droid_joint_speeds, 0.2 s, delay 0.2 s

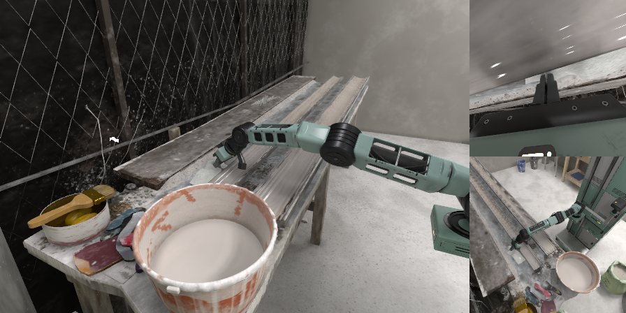R joints -9 71 -37 36 35 37 1, 1073 -175 17, 66 -15 -74, 22 97 0, 2. Torso joints 450. Camera 484 782 562, 42 -80 -42, -89 -46 -3

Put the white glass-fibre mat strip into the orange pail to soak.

[-0.01, -0.13, -0.01, 0.04, -0.03, 0.09, -0.01, 1.00, 0.000]
